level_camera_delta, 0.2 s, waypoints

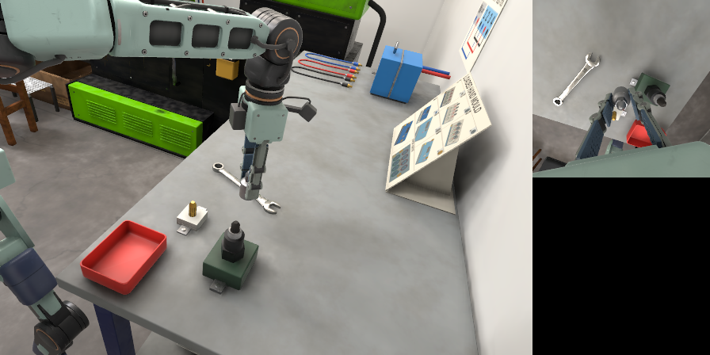R 28 418 534, -1 100 0, 29 0 -96, 34. Camera 1413, 9 60 80, 99 -14 0

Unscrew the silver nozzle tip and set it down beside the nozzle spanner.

R505540525500503499466
